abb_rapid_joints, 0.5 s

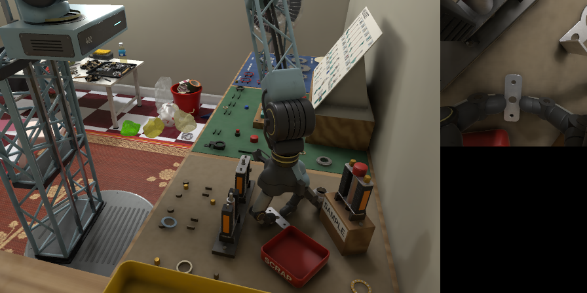R joints -1 74 -40 89 66 43 -108, 708 -302 766, 2 1 -100, 78 62 2, 17, tips 0 -22 158, 30 116 164, 0 17 160, -30 116 164. Torso joints 620. Base. Camera 634 -916 1359, -10 84 -54, 99 12 0
MoveAbsJ [-1.4,74.0,-39.6,88.9,66.3,43.0,-108.4], vmax, fine, tool0;
g_MoveTo 16.5;
Set_thumb [0.0,-22.3,157.6];
Set_index [30.3,115.5,164.4];
Set_middle [0.0,17.5,159.6];
Set_ring [-30.3,116.3,164.3];
Set_torso [620.4];
Set_base [0.0,0.0,0.0];

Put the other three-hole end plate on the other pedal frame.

MoveAbsJ [-2.9,71.5,-41.6,90.6,63.8,44.7,-106.5], vmax, fine, tool0;
g_MoveTo 1.8;
Set_thumb [0.0,-19.6,156.6];
Set_index [30.3,104.1,171.6];
Set_middle [0.0,13.4,157.4];
Set_ring [-30.3,111.1,168.4];
